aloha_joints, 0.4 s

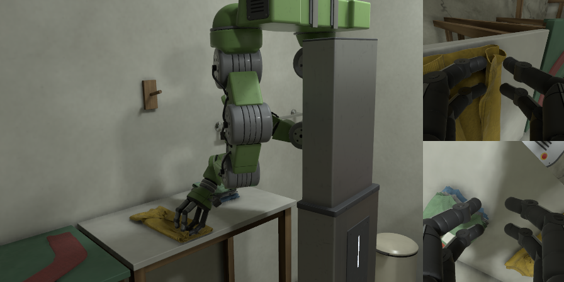R joints -12 -38 75 80 107 162 -4, 388 -131 180, 0 0 -100, -56 83 0, 27, tips 18 -21 146, 18 21 146, -18 21 147, -18 -21 147. L joints -36 -35 56 64 12 -133 -14, 341 189 35, 8 67 -74, 8 74 67, 18, tips 18 18 147, 18 -16 146, -18 -16 146, -18 16 146. Torso joints 780. Base. Camera -606 999 579, 69 -70 -20, -72 -70 -4
[-0.629, -0.613, 0.978, 1.118, 0.208, -2.325, -0.253, 0.14, 0.018, 0.018, 0.147, 0.018, -0.016, 0.146, -0.018, -0.016, 0.146, -0.018, 0.016, 0.146, -0.214, -0.664, 1.315, 1.400, 1.872, 2.829, -0.075, 0.21, 0.018, -0.021, 0.146, 0.018, 0.021, 0.146, -0.018, 0.021, 0.147, -0.018, -0.021, 0.147, 0.780, 0.000, 0.000, 0.000]

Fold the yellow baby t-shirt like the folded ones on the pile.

[-0.628, -0.624, 1.001, 1.129, 0.236, -2.346, -0.249, 0.21, 0.019, 0.021, 0.147, 0.018, -0.022, 0.146, -0.018, -0.022, 0.146, -0.018, 0.021, 0.146, -0.214, -0.664, 1.315, 1.401, 1.872, 2.829, -0.075, 0.21, 0.019, -0.021, 0.146, 0.018, 0.021, 0.146, -0.018, 0.022, 0.147, -0.018, -0.021, 0.147, 0.781, 0.000, 0.000, 0.000]
